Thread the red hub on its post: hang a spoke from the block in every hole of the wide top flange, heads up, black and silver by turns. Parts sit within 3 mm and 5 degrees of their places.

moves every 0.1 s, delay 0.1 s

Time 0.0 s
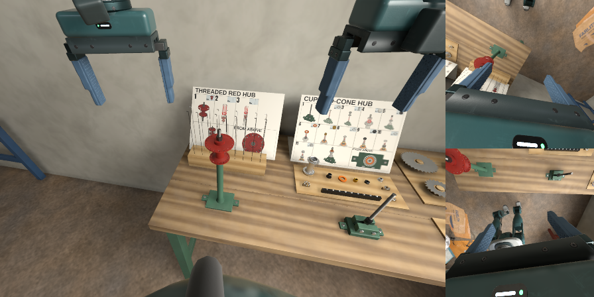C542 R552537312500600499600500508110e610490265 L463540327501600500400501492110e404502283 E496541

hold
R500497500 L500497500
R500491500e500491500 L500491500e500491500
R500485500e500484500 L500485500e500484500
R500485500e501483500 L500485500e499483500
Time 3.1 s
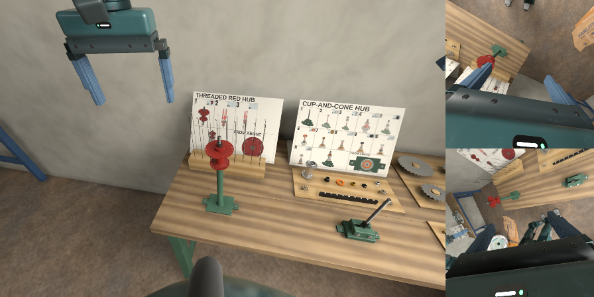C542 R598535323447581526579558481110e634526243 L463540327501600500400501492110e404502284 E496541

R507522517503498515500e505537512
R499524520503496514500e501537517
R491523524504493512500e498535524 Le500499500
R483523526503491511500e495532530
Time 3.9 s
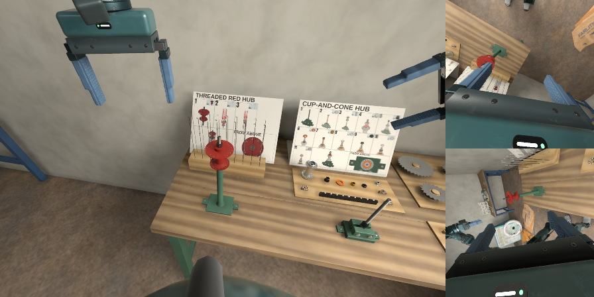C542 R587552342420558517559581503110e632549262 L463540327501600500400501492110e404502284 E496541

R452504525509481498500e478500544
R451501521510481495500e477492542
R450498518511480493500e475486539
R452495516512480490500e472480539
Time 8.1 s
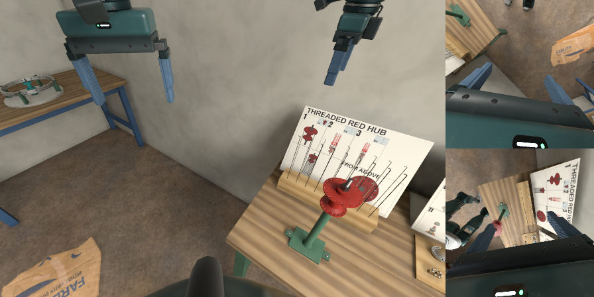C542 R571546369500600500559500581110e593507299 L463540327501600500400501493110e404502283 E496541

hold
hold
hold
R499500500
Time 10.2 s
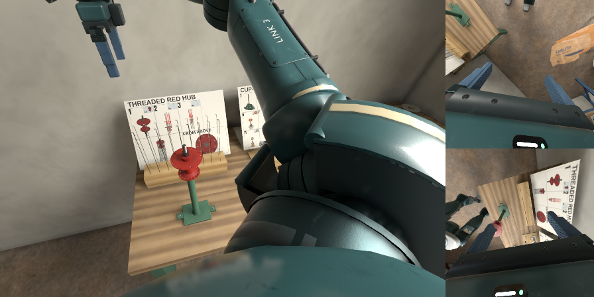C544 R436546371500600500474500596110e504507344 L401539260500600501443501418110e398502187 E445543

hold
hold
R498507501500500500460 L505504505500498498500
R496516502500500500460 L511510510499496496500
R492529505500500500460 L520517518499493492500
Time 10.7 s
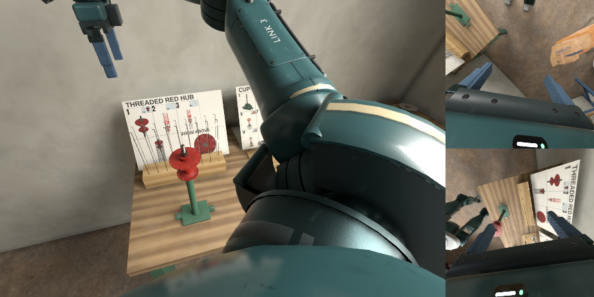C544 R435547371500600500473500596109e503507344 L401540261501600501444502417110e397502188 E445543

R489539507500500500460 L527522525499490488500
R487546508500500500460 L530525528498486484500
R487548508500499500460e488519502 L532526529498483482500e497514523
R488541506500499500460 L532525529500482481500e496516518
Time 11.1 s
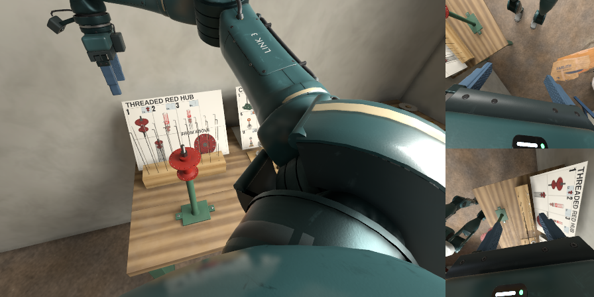C544 R431562373500600500474500596073e500514346 L412548270518598500458508410110e396506197 E445543

R491533504500500500460 L533524529501482480500e495521515
R494523503500500500467 L533524530502482479500e494525512
R496515503 L532524531503482480500
R497507502 L532523531504482480500
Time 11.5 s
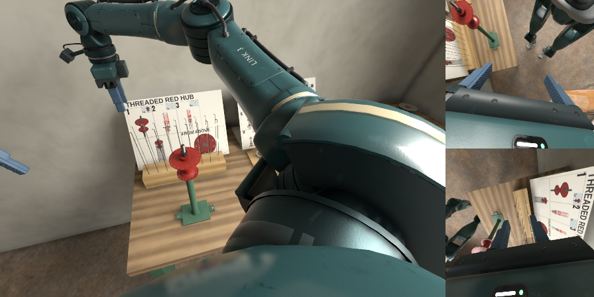C544 R427577376501600500473501596037e495521346 L426559283545589509487516402110e394514204 E445543

R499502500 L532523532505481480500
L530522532506481480500
L530522532507482481500e496530504
L530522532508482481500
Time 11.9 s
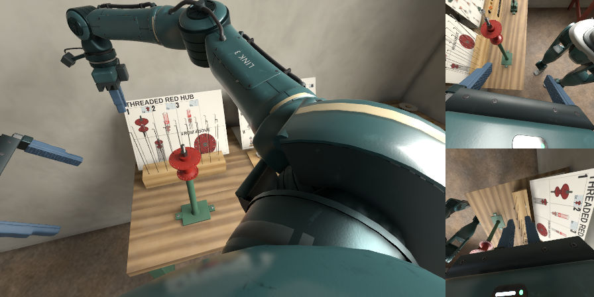C544 R426579376500600500473500596022e495522346 L440570299565569532523521405110e392530208 E445543

L530522533509482481500
L528522533509483483500
L527521531509484485500
L525520528508487488500
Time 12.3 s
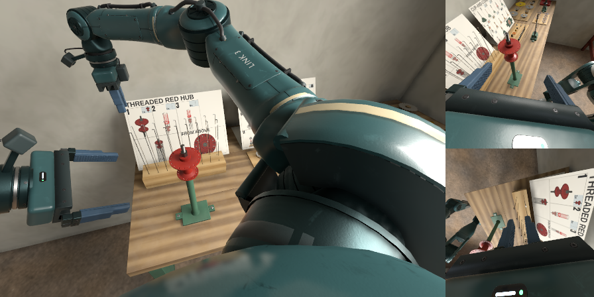C544 R426579376500600500473500596022e495522346 L451578311570549553549522416110e392542211 E445543

L521517524506491492500
L515513518504495496500
L510509511502497498500
L505505505
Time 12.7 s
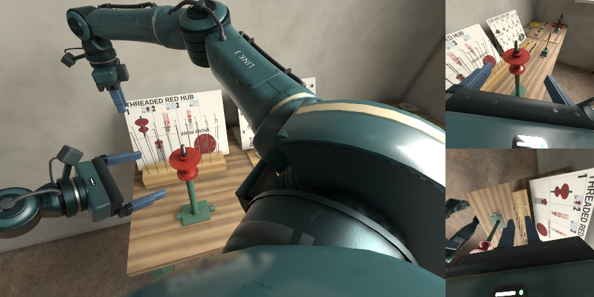C544 R426579376500600500473500596022e495522346 L460586322567534566563521425110e396555217 E445543

hold
hold
hold
hold
R503508496
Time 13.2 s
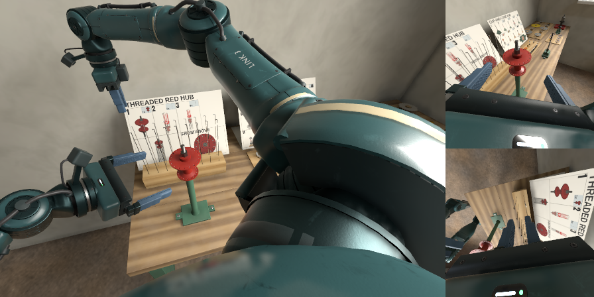C544 R426579376500600500473500596022e495522346 L461587323566534567564521426110e397556218 E445543

R506517492
R507527492500501500500
R506533494
R503530496
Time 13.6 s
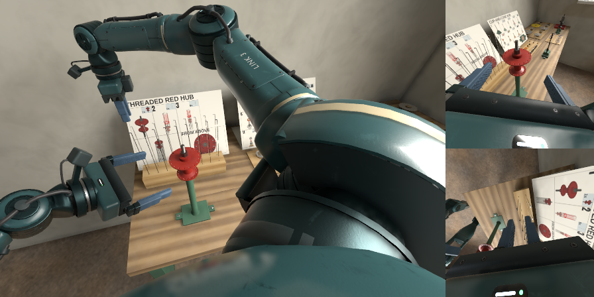C544 R429589373500600500473500596022e499525349 L461587323566534567564521426110e397556218 E445543

R501520498
R500510500
hold
R500500500
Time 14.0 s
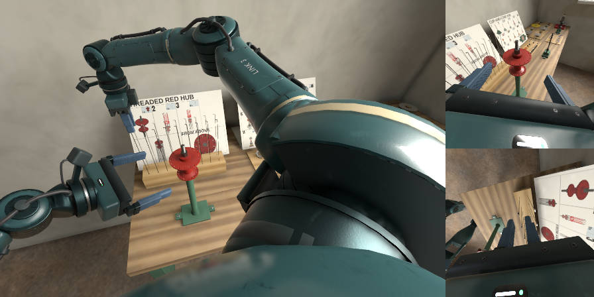C544 R429595372500600500473500596022e499528349 L461587323566534567564521426110e397556218 E445543

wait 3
R500506500
R500512500e498503500
R500512500e499501499
R499507500
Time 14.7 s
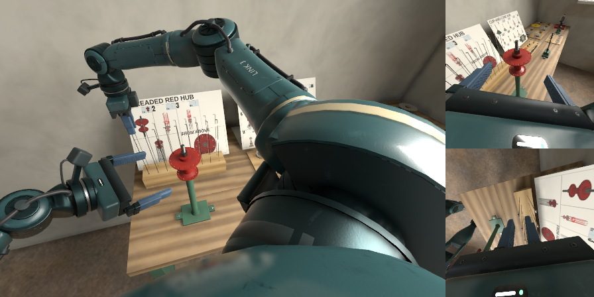C544 R429597372501600500473500596022e499529349 L461587323566534567564521426110e397556218 E445543

R500503500
R500501500
hold
hold
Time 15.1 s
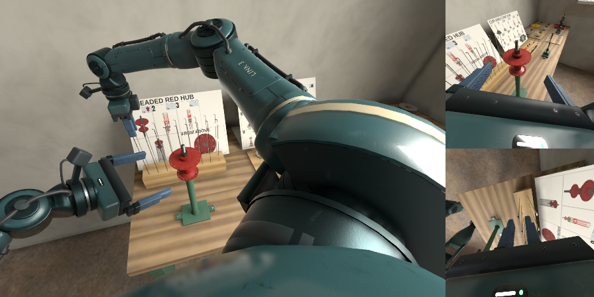C544 R429599372500600500473500596022e499529349 L461587323566534567564521426110e397556218 E445543

R500500500500500501478
hold
hold
hold
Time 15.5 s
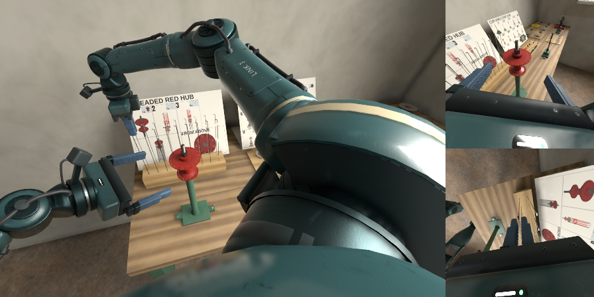C544 R429599372499600500473500596004e499529349 L461587323566534567564521426110e397556218 E445543

hold
hold
R500495500
R500487500
R499473500
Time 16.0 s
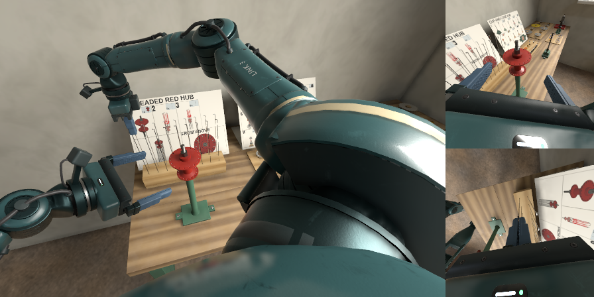C544 R429598372500600500473500596001e499528349 L461587323566534567564521426110e397556218 E445543

R500457500
R503446497500495500500
R511441493500485499500e513472497
R519443489500472500500e522472500
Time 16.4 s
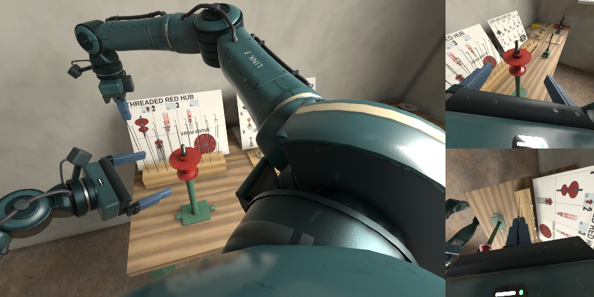C544 R429582372499600500471500596001e501522349 L461587323566534567564521426110e397556218 E445543

R527446485500459500500e530477502
R531448483500450500500e533483503
R532449482499445500500e530486501
R531450482499445500500e525488500
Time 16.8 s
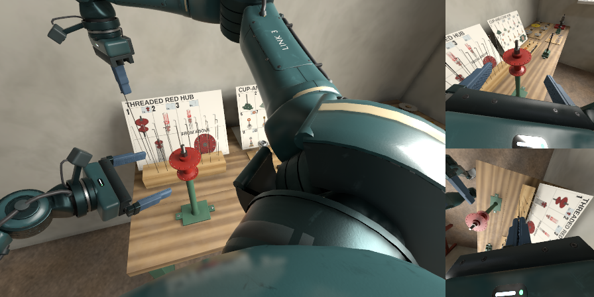C544 R440558366499600500424499566001e513512349 L461587323566534567564521426110e397556218 E445543

R530450481499445499500e520487497
R528450480499445499500e516483494
R527452479499444499500e516475489
R526461479499448499500e517473487
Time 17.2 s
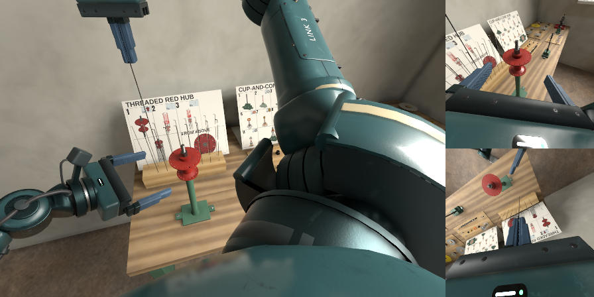C544 R452536358500600498401499490001e522506348 L461587323566534567564521426110e397556218 E445543

R525473480499455499500e520479488
R522488483499468499500e519489493
R515499489499483499500e515498498
R508504494500494499500
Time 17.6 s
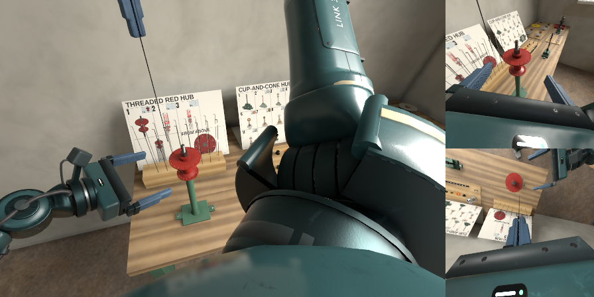C544 R464524349502600497429500430001e532497344 L461587323566534567564521426110e397556218 E445543

R503503498
R500501499500500500500
R500500500
hold
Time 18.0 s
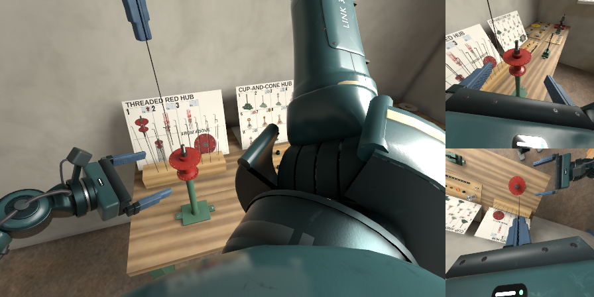C544 R465525348503600497431500428001e533498344 L461587323566534567564521426110e397556218 E445543

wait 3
R502502499
R504505497
R505506497
R505505497
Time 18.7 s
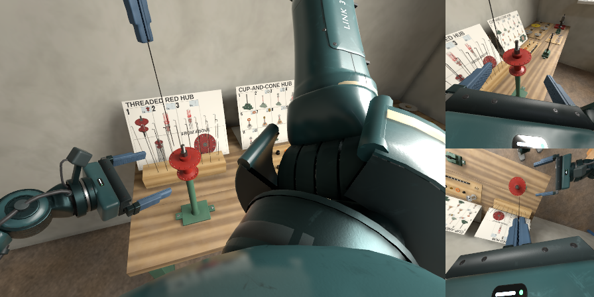C544 R466526348503600497431500428001e534498344 L461587323566534567564521426110e397556218 E445543

hold
hold
hold
hold
hold
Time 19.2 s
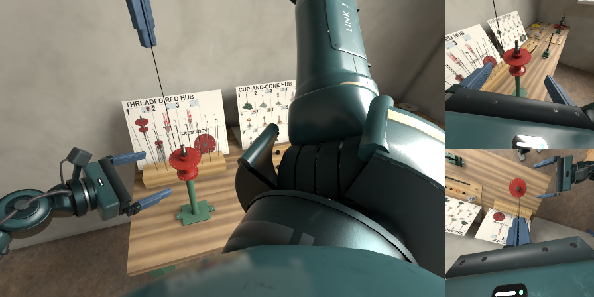C544 R467527347503600497431500428001e536499345 L461587323566534567564521426110e397556218 E445543

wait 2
R500501500
R500504501
R500505501
R500506500
R500506500
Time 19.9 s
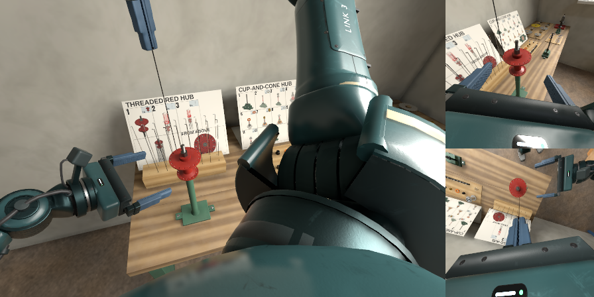C544 R467529347503600497431500428001e536500345 L461587323566534567564521426110e397556218 E445543

R500505500
R500503500
hold
hold
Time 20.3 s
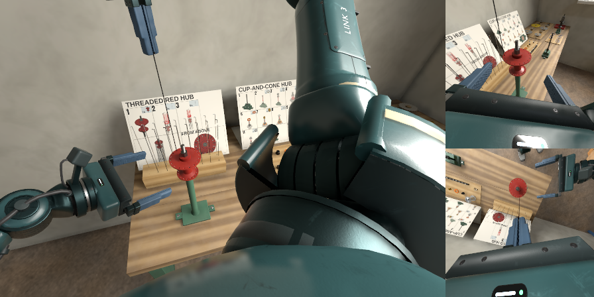C544 R467531347503600497431500428001e536501346 L461587323566534567564521426110e397556218 E445543

R500501500
R500509500
R500520500
R501535500500501500500e508512506
R501546500e509515507
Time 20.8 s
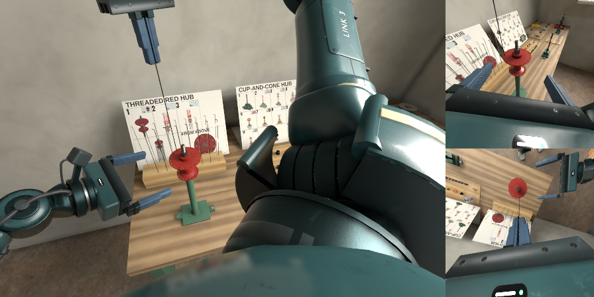C544 R467537347503600497431500428001e537503347 L461587323566534567564521426110e397556218 E445543

R501547500e508517507
R500542500500501500500e506516506
R500530500e503511504
R500520500
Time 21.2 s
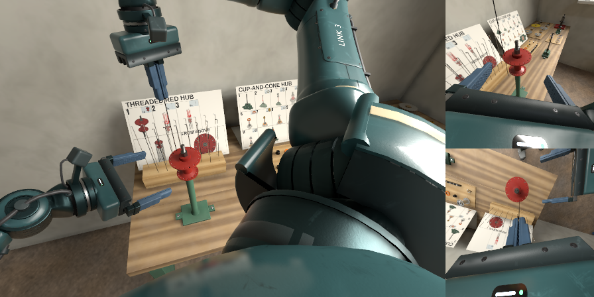C544 R468555347503600497430500429001e540509349 L461587323566534567564521426110e397556218 E445543

R500510500
hold
hold
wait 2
R500507500
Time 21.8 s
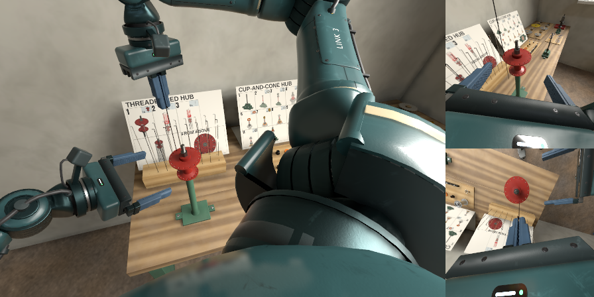C544 R468559347503600497430500429001e541511350 L461587323566534567564521426110e397556218 E445543

R500516500
R500528501
R501536501
R501538500e501511504
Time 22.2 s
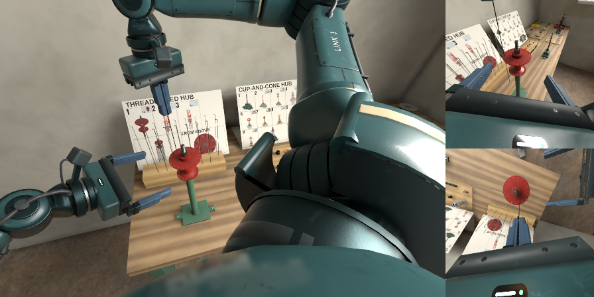C544 R468566347503600497430500429001e541514351 L461587323566534567564521426110e397556218 E445543

R500533500e500511504
R500524500e500510503
R500516500e501511503
R500507499
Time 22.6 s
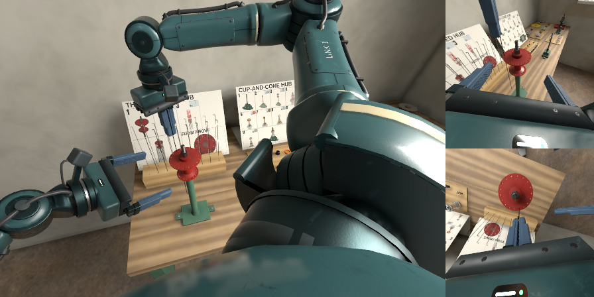C544 R468580347503600497430500429001e541519353 L461587323566534567564521426110e397556218 E445543

hold
R500500500
hold
hold
R500505500
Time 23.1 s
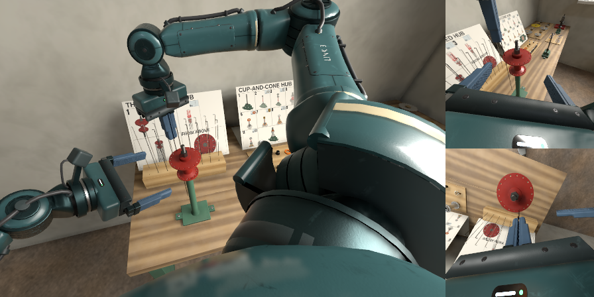C544 R468582347503600498430500429001e541521353 L461587323566534567564521426110e397556218 E445543

R500511500
R501517500
R501520500
R500517500
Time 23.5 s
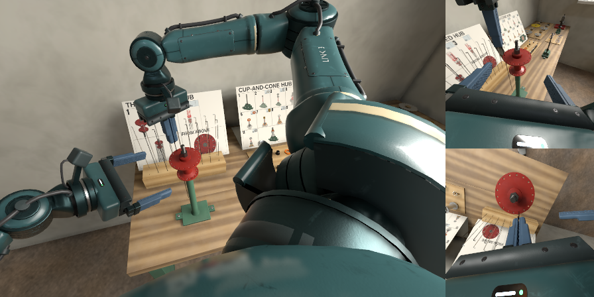C544 R468586347503600497430500429001e541522354 L461587323566534567564521426110e397556218 E445543

R500511500
R500505500
hold
hold
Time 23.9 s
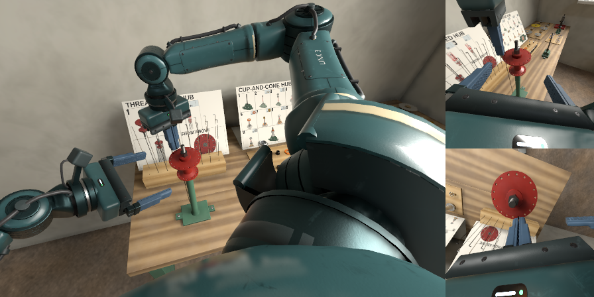C544 R468591347503600497430500429001e541524354 L461587323566534567564521426110e397556218 E445543

hold
hold
R500500500500500500521
hold
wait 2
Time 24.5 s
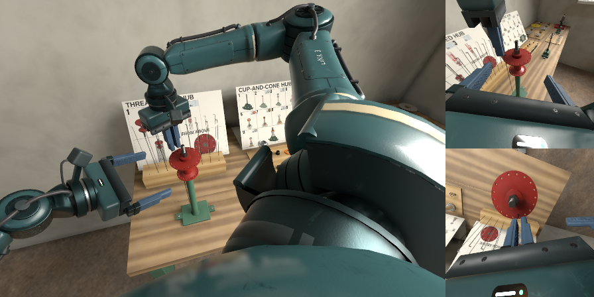C544 R468591347503600497430500429016e541524354 L461587323566534567564521426110e397556218 E445543

hold
hold
R500496500
R500488500
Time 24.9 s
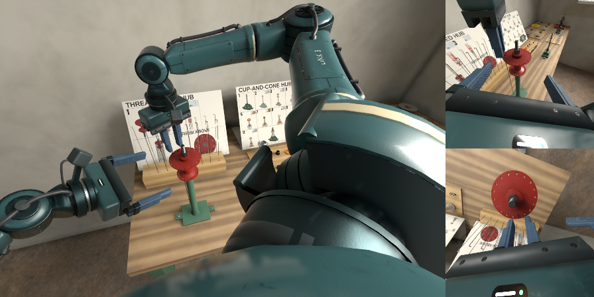C544 R468591347503600497430500429022e541524354 L461587323566534567564521426110e397556218 E445543

R495481504
R487480510e489487498
R478485518500505500500
R469493525500515501500
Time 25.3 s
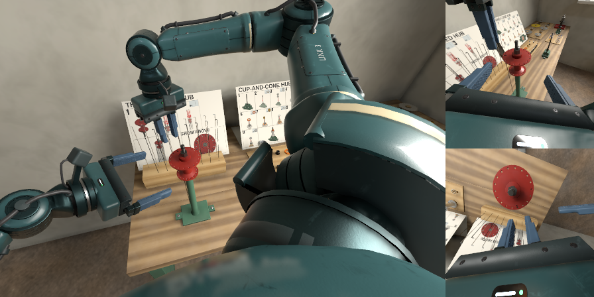C544 R465584350502600497429500429022e539521354 L461587323566534567564521426110e397556218 E445543

R464500529500528501500
R462502531500541501500e462495498
R462502531501550500500e459496496
R462502531502554500500e458498494
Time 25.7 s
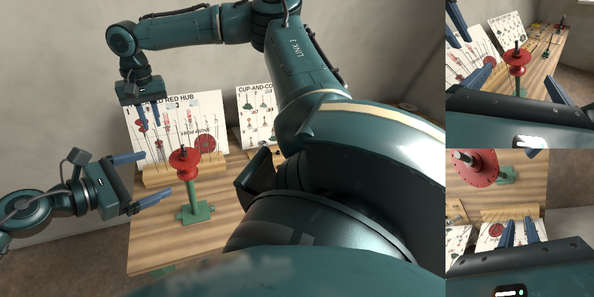C544 R449583362501600496405500470022e525518353 L461587323566534567564521426110e397556218 E445543

R462502531502555501500e457501492
R463502531501555501500e455505489
R467507527501555500500e455512488
R473514522502555500500e462519490
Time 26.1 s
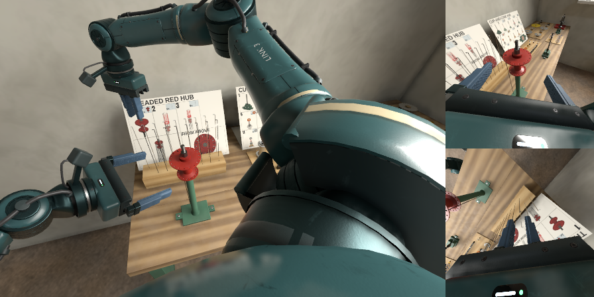C544 R434584375499600498412500548022e506519350 L461587323566534567564521426110e397556218 E445543

R481520515502551500500
R490523509501544500500
R496520505500532500500
R499514502500517500500
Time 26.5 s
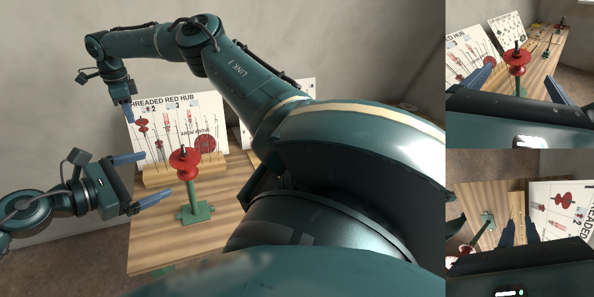C544 R427593381500600500464500593022e493527346 L461587323566534567564521426110e397556218 E445543

R500508500501506500500
R500504500
R500501500500500500500
hold
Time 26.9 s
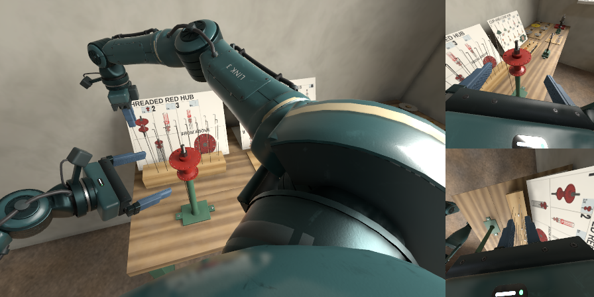C544 R427596381500600500473500596022e492529346 L461587323566534567564521426110e397556218 E445543

hold
hold
R500505501
R500509501
R500509500
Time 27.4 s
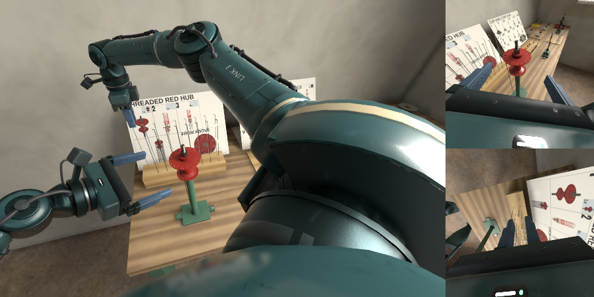C544 R427597381500600500473500596022e492529346 L461587323566534567564521426110e397556218 E445543

R500506500
R500503500
hold
hold
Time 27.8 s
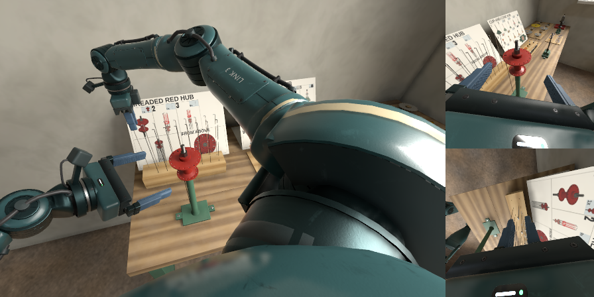C544 R427599381500600500473500596022e492531346 L461587323566534567564521426110e397556218 E445543

R500500500500500500478
hold
hold
hold
hold
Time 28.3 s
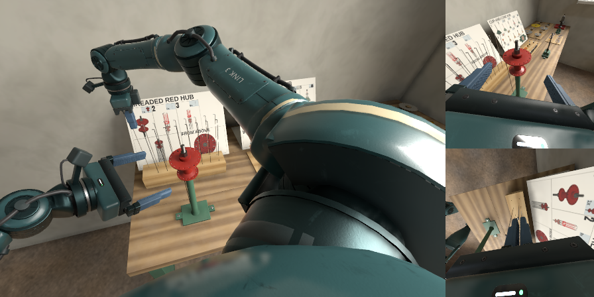C544 R427599381500600500473500596001e492531346 L461587323566534567564521426110e397556218 E445543

hold
R500496500
R500488500
R500474500e500485498
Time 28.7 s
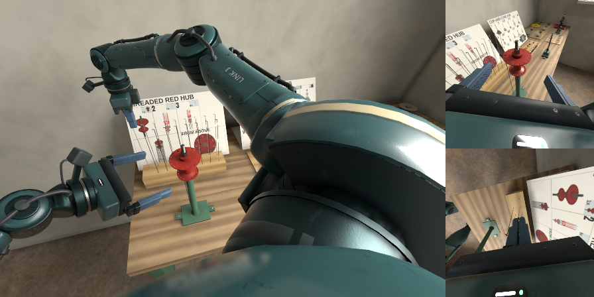C544 R427598381500600500473500596001e492531346 L461587323566534567564521426110e397556218 E445543

R500460500e500478496
R501449496500497500500
R504444488500492500500
R510445479500484500500
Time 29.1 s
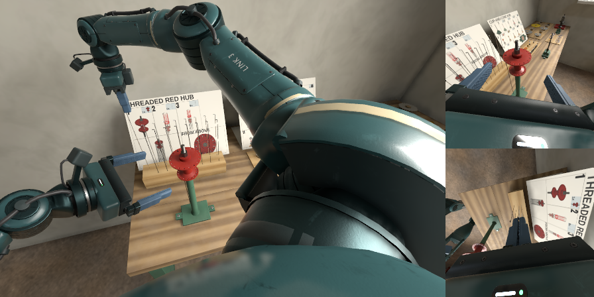C544 R427580380500600500470500595001e493523345 L461587323566534567564521426110e397556218 E445543

R516451469500474500500e530469503
R523454467500466500500e536471503
R529455471499462500500e537477503
R534455478499460500500e536484503
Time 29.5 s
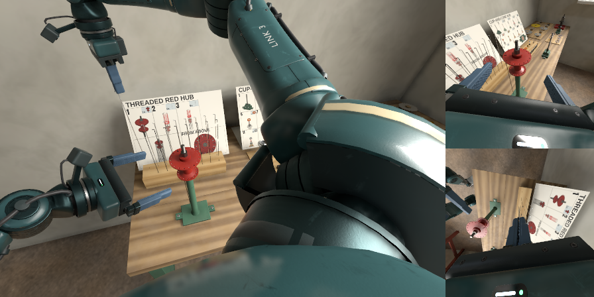C544 R434559368499600500435499576001e505510346 L461587323566534567564521426110e397556218 E445543

R537454483499459500500e535487502
R538454485499460499500e532489500
R538454485499460499500e528490499
R538457484498460499500e526493498
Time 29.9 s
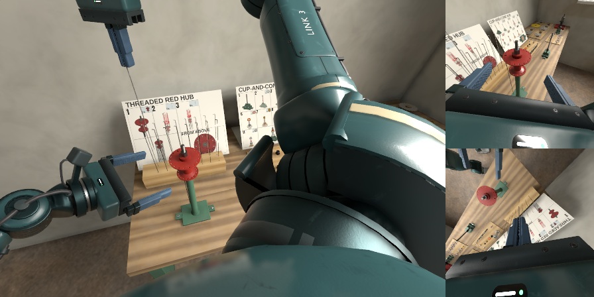C544 R450539360499600499403499526001e520503346 L461587323566534567564521426110e397556218 E445543

R538461483498460499500e527489495
R536472481499464499500e527491495
R532487480499470499500e527495496
R523500483499479499500e522500498
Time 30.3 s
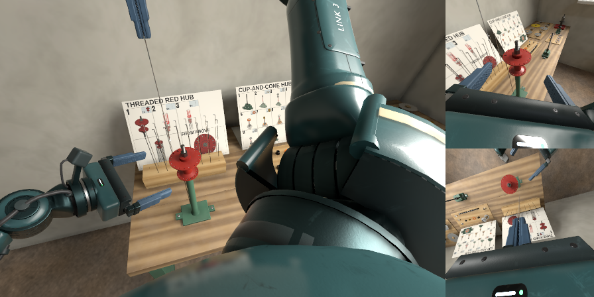C544 R465525352500600498404500472001e532499345 L461587323566534567564521426110e397556218 E445543

R512508491499489499500e514503500
R504509496
R501505499
R500502500500500500500
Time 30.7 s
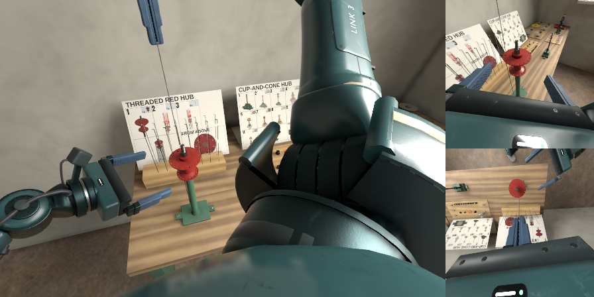C544 R470527349501600497409500458001e539500345 L461587323566534567564521426110e397556218 E445543

hold
R500500500
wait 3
R500501501
R500503502
R500504502
